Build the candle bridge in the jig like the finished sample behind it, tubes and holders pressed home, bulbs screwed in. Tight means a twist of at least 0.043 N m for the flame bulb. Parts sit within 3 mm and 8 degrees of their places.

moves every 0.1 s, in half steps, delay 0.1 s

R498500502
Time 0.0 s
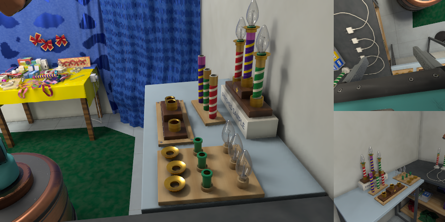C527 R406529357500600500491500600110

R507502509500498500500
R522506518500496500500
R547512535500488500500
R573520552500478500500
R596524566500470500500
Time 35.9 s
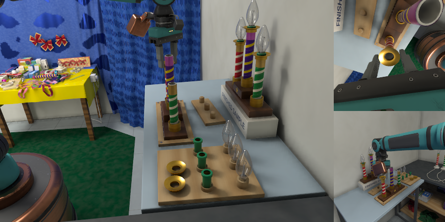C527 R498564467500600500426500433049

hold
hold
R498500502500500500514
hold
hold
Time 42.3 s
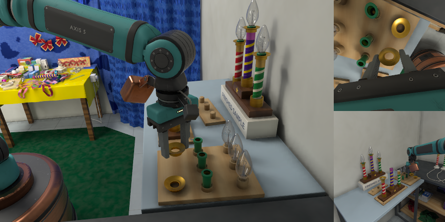C527 R501587378500600500420500440048

R500398582
R498408600
R498416612
R497424622
R499426625
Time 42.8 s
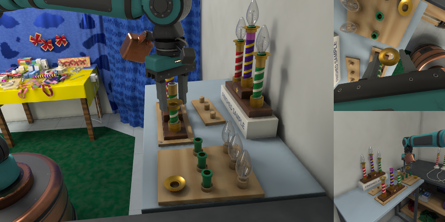C527 R501566395500600500420500441048

R498432620
R499442610
R497464586
R498486558
R499500530
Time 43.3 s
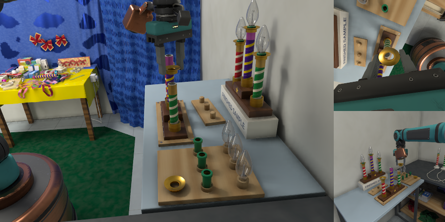C527 R501553419500600500420500441048

hold
hold
hold
R498514504
R496530504
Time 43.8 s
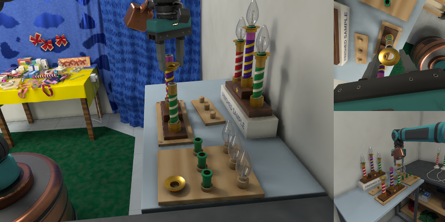C527 R501553422500600500420500440048

R496544504
R498548504
R498542504
R498536502
R498526502
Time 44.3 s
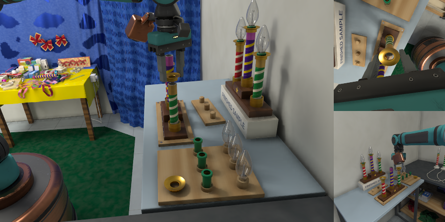C527 R501561423500600500420500440048

R498522502
R498516502
R498512502
hold
hold
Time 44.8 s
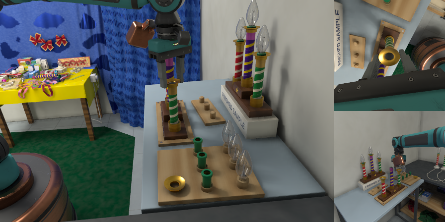C527 R501565423500600500420500440048

hold
R498502502500500498515
hold
hold
hold
